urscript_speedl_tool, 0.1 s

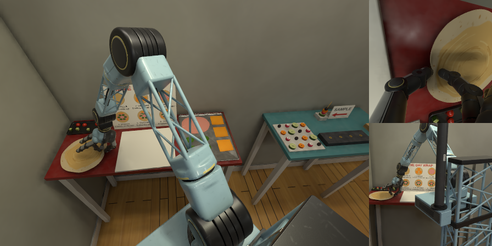R -463 810 592, -30 95 -3, -95 -30 -12, 11, tips 0 -9 177, 30 125 157, 0 26 178, -30 125 157. Base. Camera 840, 0 71 71, 100 0 0

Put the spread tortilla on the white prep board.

speedl(in_tool([0.000, 0.000, 0.000, 0.00, 0.00, 0.00]), a=5)
rq_move(255)
set_thumb([0.000, 0.089, -0.047])
set_index([0.000, -0.040, 0.030])
set_middle([0.000, -0.127, -0.059])
set_ring([0.000, -0.040, 0.030])
set_base([0.000, 0.000, 0.00])
